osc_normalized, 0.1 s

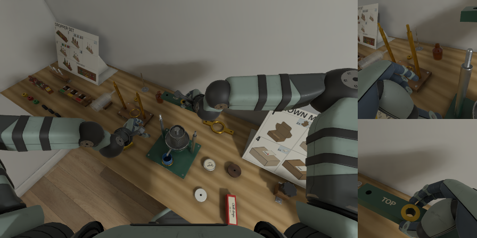R 541 -24 241, 30 54 -79, 88 -47 1, 29, tips 12 17 104, 20 59 105, 5 59 106, -9 36 47. L 466 147 155, 30 -53 -79, -87 -50 0, 44, tips 12 -1 104, 12 -78 105, 5 -37 62, -8 -34 55. Base. Head 0 54. Camera 129 1 693, 58 0 -81, 0 -100 0

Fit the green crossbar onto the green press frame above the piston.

[-0.100, 0.024, 0.036, 0.003, -0.008, -0.024, 0.65, 0.000, 0.000, 0.000, 0.000, 0.000, 0.000, 0.000, 0.000, 0.000, 0.000, 0.000, 0.000, 0.000, -0.002, 0.000, 0.000, 0.000, 0.000, -0.09, 0.000, 0.000, 0.000, 0.000, 0.000, 0.000, 0.000, 0.000, 0.000, 0.000, 0.000, 0.000, 0.000, 0.000, 0.000, 0.000, 0.000]
